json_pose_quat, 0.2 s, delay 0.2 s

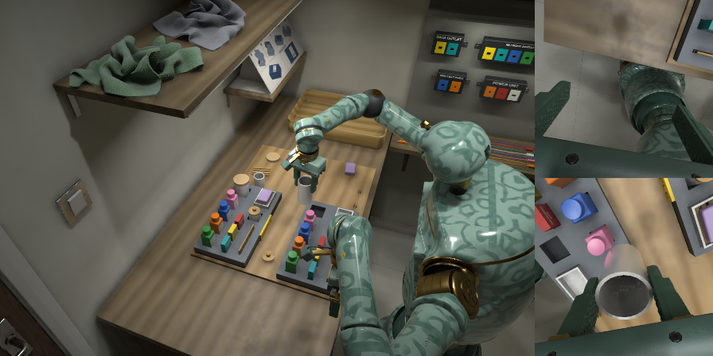R 517 -91 199, 0 0 -100, 97 -26 0, 50. L 318 266 230, 0 0 -100, 0 -100 0, 110. Base. Camera 267 797 1058, 29 -68 -67, -93 -37 -3
{"right": {"position": [0.517, -0.091, 0.199], "rotation": [0.002, 0.792, 0.610, 0.002], "gripper": 0.050}, "left": {"position": [0.318, 0.266, 0.230], "rotation": [0.001, 1.000, 0.000, -0.001], "gripper": 0.110}, "base": [0.000, 0.000, 0.000]}

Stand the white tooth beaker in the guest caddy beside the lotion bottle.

{"right": {"position": [0.486, -0.136, 0.138], "rotation": [0.004, 0.793, 0.610, -0.002], "gripper": 0.046}, "left": {"rotation": [0.000, 1.000, 0.000, -0.001]}}
